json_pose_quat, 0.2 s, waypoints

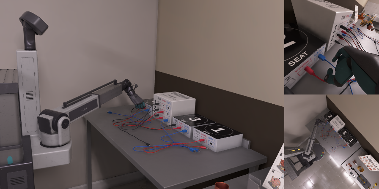R 750 361 55, 33 19 -93, 30 -95 -9, 9, tips 17 28 104, 18 68 105, 7 36 87, -9 31 78, -18 32 70. Base. Camera -96 -1541 683, 40 89 -24, 92 -40 3
{"arm": {"position": [0.750, 0.361, 0.055], "rotation": [0.070, -0.971, -0.141, -0.179], "gripper": 0.009, "thumb": [0.017, 0.028, 0.104], "index": [0.018, 0.068, 0.105], "middle": [0.007, 0.036, 0.087], "ring": [-0.009, 0.031, 0.078], "little": [-0.018, 0.032, 0.070]}, "base": [0.000, 0.000, 0.000]}

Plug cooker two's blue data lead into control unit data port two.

{"arm": {"position": [0.736, 0.369, 0.055], "rotation": [0.083, -0.957, -0.217, -0.173], "thumb": [0.017, 0.027, 0.104], "index": [0.017, 0.068, 0.105], "middle": [0.007, 0.036, 0.086], "ring": [-0.009, 0.031, 0.077]}}
